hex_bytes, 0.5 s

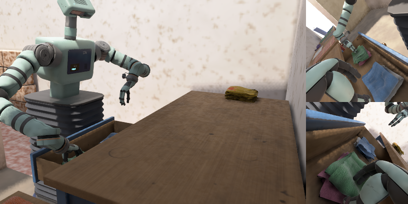R -321 505 924, 5 99 9, 48 -10 87, 38, tips 13 14 104, 18 65 106, 3 65 106. L -144 331 1285, 0 100 0, 40 0 92, 39, tips 13 -14 105, 18 -65 106, 4 -65 105. Base. Camera 1214, 0 25 97, 100 -1 0

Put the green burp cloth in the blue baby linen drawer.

7F67417368A581480387080080080080080080080080080080080080080080080085F800800800800800800800800800800800800
